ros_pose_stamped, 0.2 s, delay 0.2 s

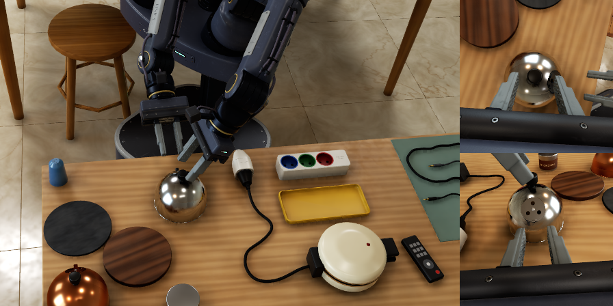R 497 325 70, 54 75 -39, 81 -58 0, 28. L 542 413 121, 43 -25 -87, -50 -87 0, 47. Camera 1236 963 1161, -56 -36 -74, -63 77 10
right_pose: {position: {x: 0.4967, y: 0.3246, z: 0.0704}, orientation: {x: -0.741, y: -0.380, z: -0.492, w: 0.254}}
right_gripper: {position: 0.0283}
left_pose: {position: {x: 0.5415, y: 0.4127, z: 0.1206}, orientation: {x: 0.934, y: -0.248, z: 0.250, w: 0.068}}
left_gripper: {position: 0.0466}

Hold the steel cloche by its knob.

right_pose: {position: {x: 0.5029, y: 0.3412, z: 0.0647}, orientation: {x: -0.743, y: -0.377, z: -0.492, w: 0.252}}
left_pose: {position: {x: 0.5489, y: 0.4099, z: 0.1036}, orientation: {x: 0.933, y: -0.249, z: 0.249, w: 0.068}}
